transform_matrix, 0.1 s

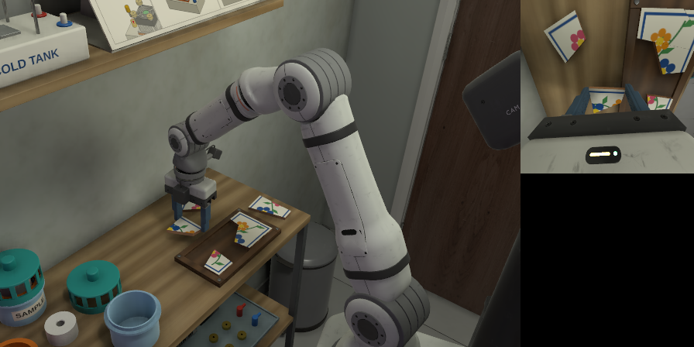R 533 -178 865, 0 1 -100, -99 13 0, 65. Camera 61 656 1643, 29 -78 -56, -93 -37 5
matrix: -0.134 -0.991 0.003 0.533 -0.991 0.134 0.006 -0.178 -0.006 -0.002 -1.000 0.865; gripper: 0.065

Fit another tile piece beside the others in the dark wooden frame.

matrix: 0.305 -0.952 0.000 0.516 -0.952 -0.305 0.006 -0.184 -0.006 -0.002 -1.000 0.865; gripper: 0.055
